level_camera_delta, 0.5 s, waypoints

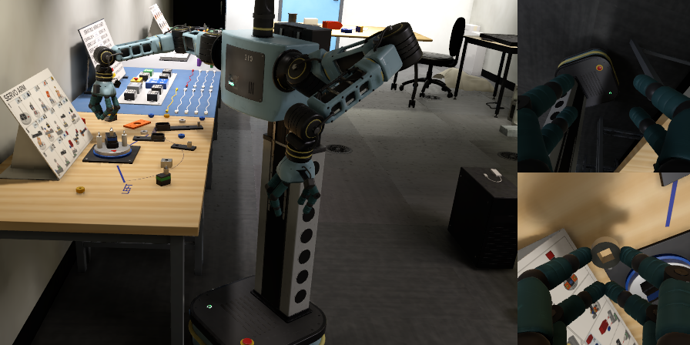R -546 572 1910, -5 100 -7, 93 2 -38, 22, tips 19 -17 131, 19 21 131, -19 7 127, -19 -5 127. L 104 538 1144, -5 98 17, -96 0 -29, 54, tips 19 35 131, 19 -35 131, -19 -35 131, -19 35 131. Base. Camera 674, 2 37 93, 100 -6 0

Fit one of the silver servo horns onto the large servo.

R552468374500465499485t500512495i500480493m500496498r500504498 L500500500500500500501t500499500i500500500m500500500r500500500 B500500500
